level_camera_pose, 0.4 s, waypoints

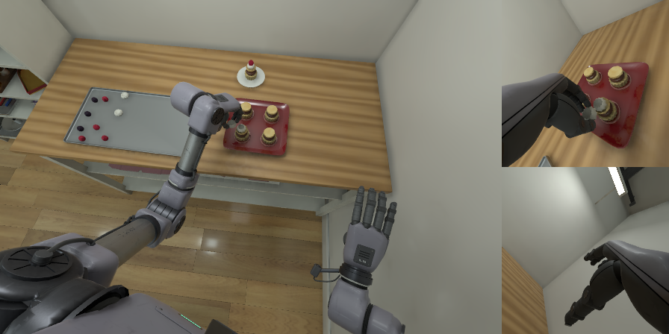R 272 522 91, 44 43 78, -7 -86 51, 96, tips 15 -12 123, 26 105 124, 5 106 125, -16 106 122, -40 102 103. L -69 622 408, 0 100 1, -72 0 -70, 24, tips 15 -28 125, 22 -67 125, 5 -65 126, -11 -41 61, -27 -39 55. Base. Camera 1524, 0 93 36, 100 0 0
R568630273544543578493414551096t500500500i500500500m500500500r500500500l500500500 L483655352500600501428500430024t500500500i500500500m500500500r500500500l500500500 B500500500

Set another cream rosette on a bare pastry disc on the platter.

R568630273544544578493414551096 L503655350501600501410501457009t501494499i500502500m500503499
